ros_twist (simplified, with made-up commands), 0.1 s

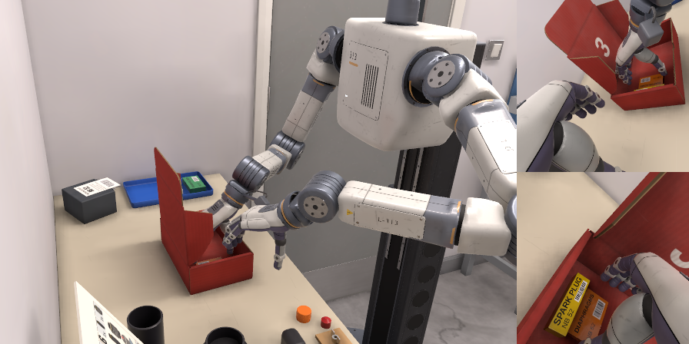R 491 -22 53, 2 1 -100, 100 9 2, 81, tips 15 -1 124, 21 95 125, 4 95 125, -12 95 122, -27 93 108. L 453 179 182, 10 -14 -98, -57 80 -17, 86, tips 15 4 125, 21 -97 125, 4 -97 125, -12 -98 122, -28 -98 106. Base. Camera 754 904 710, -34 -84 -41, -93 36 4

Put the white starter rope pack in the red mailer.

right_twist: {linear: {x: -0.078, y: -0.102, z: 0.161}, angular: {x: -0.03, y: -0.37, z: -0.25}}
right_gripper: {position: 0.081}
right_thumb: {thumb_x: 0.000, thumb_y: 0.000, thumb_z: 0.000}
right_index: {index_x: 0.000, index_y: 0.000, index_z: 0.000}
right_middle: {middle_x: 0.000, middle_y: 0.000, middle_z: 0.000}
right_ring: {ring_x: 0.000, ring_y: 0.000, ring_z: 0.000}
right_little: {little_x: 0.000, little_y: 0.000, little_z: 0.000}
left_twist: {linear: {x: 0.000, y: 0.000, z: 0.000}, angular: {x: 0.00, y: 0.00, z: 0.00}}
left_gripper: {position: 0.086}
left_thumb: {thumb_x: 0.000, thumb_y: 0.000, thumb_z: 0.000}
left_index: {index_x: 0.000, index_y: 0.000, index_z: 0.000}
left_middle: {middle_x: 0.000, middle_y: 0.000, middle_z: 0.000}
left_ring: {ring_x: 0.000, ring_y: 0.000, ring_z: 0.000}
left_little: {little_x: 0.000, little_y: 0.000, little_z: 0.000}
cmd_vel: {linear: {x: 0.000, y: 0.000}, angular: {z: 0.00}}
